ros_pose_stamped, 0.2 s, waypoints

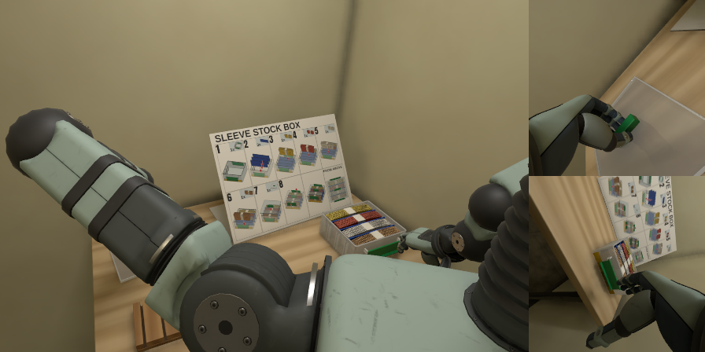R 438 -69 96, 26 -27 -93, 77 64 3, 81, tips 12 -11 103, 18 89 104, 4 89 105, -11 90 102. L 418 576 23, 1 0 -100, -69 -72 -1, 12, tips 13 -25 105, 18 -49 105, 3 -49 106, -11 -48 103. Base. Camera -138 148 584, 85 19 -49, 24 -97 3
right_pose: {position: {x: 0.4379, y: -0.0689, z: 0.0960}, orientation: {x: 0.418, y: 0.888, z: -0.066, w: 0.179}}
right_gripper: {position: 0.0806}
right_thumb: {thumb_x: 0.0123, thumb_y: -0.0105, thumb_z: 0.1029}
right_index: {index_x: 0.0180, index_y: 0.0888, index_z: 0.1040}
right_middle: {middle_x: 0.0036, middle_y: 0.0892, middle_z: 0.1051}
right_ring: {ring_x: -0.0108, ring_y: 0.0902, ring_z: 0.1023}
left_pose: {position: {x: 0.4178, y: 0.5761, z: 0.0226}, orientation: {x: -0.927, y: 0.374, z: -0.002, w: 0.002}}
left_gripper: {position: 0.0116}
left_thumb: {thumb_x: 0.0128, thumb_y: -0.0246, thumb_z: 0.1050}
left_index: {index_x: 0.0177, index_y: -0.0489, index_z: 0.1055}
left_middle: {middle_x: 0.0032, middle_y: -0.0486, middle_z: 0.1058}
left_ring: {ring_x: -0.0109, ring_y: -0.0479, ring_z: 0.1031}
base: {forward: 0.0000, left: 0.0000, turn_left: 0.000}

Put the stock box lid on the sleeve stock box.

right_pose: {position: {x: 0.4377, y: -0.0685, z: 0.0961}, orientation: {x: 0.417, y: 0.889, z: -0.068, w: 0.179}}
right_gripper: {position: 0.0803}
right_thumb: {thumb_x: 0.0124, thumb_y: -0.0106, thumb_z: 0.1029}
right_index: {index_x: 0.0179, index_y: 0.0881, index_z: 0.1045}
right_middle: {middle_x: 0.0036, middle_y: 0.0891, middle_z: 0.1051}
right_ring: {ring_x: -0.0107, ring_y: 0.0893, ring_z: 0.1022}
left_pose: {position: {x: 0.4175, y: 0.5758, z: 0.0224}, orientation: {x: -0.928, y: 0.374, z: -0.002, w: 0.002}}
left_gripper: {position: 0.0000}
left_thumb: {thumb_x: 0.0128, thumb_y: -0.0286, thumb_z: 0.1040}
left_index: {index_x: 0.0177, index_y: -0.0479, index_z: 0.1055}
left_middle: {middle_x: 0.0032, middle_y: -0.0466, middle_z: 0.1048}
left_ring: {ring_x: -0.0110, ring_y: -0.0459, ring_z: 0.1021}
